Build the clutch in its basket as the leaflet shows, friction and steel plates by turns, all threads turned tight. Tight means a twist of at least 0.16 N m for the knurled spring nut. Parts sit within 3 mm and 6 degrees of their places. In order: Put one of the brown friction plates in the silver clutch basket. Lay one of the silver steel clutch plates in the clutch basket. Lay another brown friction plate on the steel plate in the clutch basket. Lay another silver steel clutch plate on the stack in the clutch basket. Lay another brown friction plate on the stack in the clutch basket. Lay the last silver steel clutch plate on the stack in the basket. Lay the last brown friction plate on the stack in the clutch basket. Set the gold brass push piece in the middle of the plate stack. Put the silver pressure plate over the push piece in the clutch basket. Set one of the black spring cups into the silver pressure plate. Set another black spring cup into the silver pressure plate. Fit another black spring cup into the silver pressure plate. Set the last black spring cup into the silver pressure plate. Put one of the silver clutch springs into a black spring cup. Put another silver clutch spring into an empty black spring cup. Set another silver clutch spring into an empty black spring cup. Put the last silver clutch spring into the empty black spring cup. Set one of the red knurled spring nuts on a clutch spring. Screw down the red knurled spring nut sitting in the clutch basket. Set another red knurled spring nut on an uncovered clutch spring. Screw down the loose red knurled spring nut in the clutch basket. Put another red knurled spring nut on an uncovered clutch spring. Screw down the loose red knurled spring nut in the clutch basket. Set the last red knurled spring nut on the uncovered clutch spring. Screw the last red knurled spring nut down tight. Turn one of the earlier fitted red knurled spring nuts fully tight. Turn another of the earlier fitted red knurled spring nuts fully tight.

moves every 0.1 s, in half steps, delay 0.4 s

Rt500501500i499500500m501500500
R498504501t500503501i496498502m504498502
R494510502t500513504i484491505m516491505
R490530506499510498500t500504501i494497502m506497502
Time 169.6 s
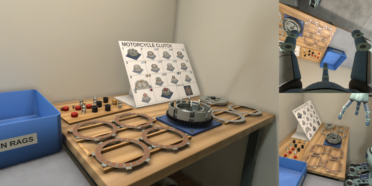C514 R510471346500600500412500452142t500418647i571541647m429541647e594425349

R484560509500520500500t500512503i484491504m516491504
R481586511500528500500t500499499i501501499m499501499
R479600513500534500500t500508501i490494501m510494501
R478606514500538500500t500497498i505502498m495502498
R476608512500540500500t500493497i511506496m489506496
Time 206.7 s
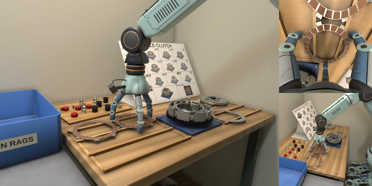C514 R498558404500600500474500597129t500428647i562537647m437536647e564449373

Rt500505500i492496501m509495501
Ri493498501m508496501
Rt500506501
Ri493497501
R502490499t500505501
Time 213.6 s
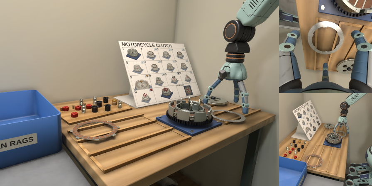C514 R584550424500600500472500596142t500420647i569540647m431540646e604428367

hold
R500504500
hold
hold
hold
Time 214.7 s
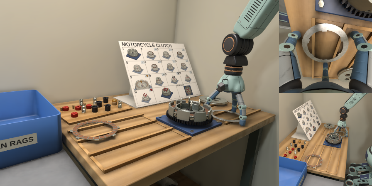C514 R584558424500600500472500596126t500429647i562536647m439535647e603430372

hold
Rt500505501i492496501
hold
Rm507496501
hold
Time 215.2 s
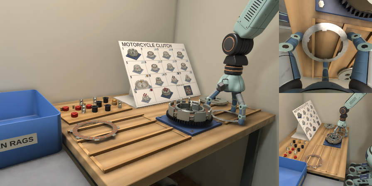C514 R584558424500600500472500596124t500428647i560534647m441534647e603430372

hold
R499482498
R496460498
R485440495500504497500
R468428490500508497500
R447426482500508500500
R428430475498508501500
R413440469498510501500
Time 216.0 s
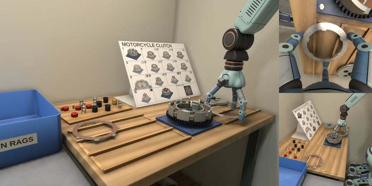C514 R582551424500600500473500596123t500428647i560534647m440534647e604428366

R406454467500510500500
R402468466500510500500
R402482466498510501500
R424500473498510501500
R447512482498508501500
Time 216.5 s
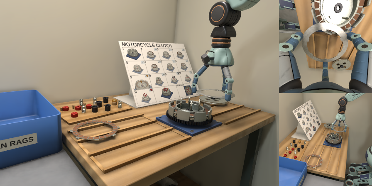C514 R563533417501600501481500598123t500428647i560534647m440534647e605425358

R472516489500506503500
R488514495i493496501m507495501
R496508498500502500500
hold
hold
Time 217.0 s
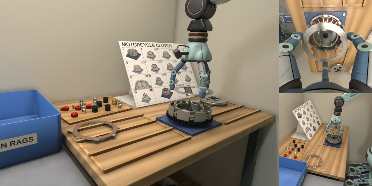C514 R545533411501600500489500599123t500428647i560534647m440534647e600427361

R501500502
hold
hold
R502512499498498501500
R502522499i494495501
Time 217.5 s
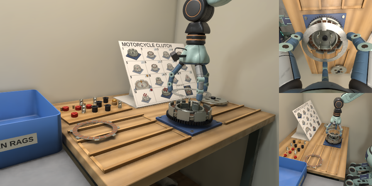C514 R545534410501600500490500600123t500428647i560533647m440533647e599427361

R501530502500498503500
R500534500
R502528499500500500500
R500520500
R500512500
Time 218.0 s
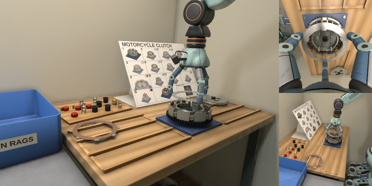C514 R545538411500600500489500599123t500428647i560533647m440533647e598428363

R500506500
R500502500
hold
hold
Rt500503501i497498501m503498501
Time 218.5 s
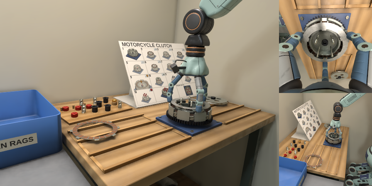C514 R545543410500600500489500599123t500428647i560533647m440533647e596429365

Rt500501500i500500501m500500501
Rt500498500i502501500m498501500
Rt500496500i503502500m497502500
Rt500495500i504502500m496502500
hold
Ri502501500m498501500
Rt500501500i501502500m499502500
hold
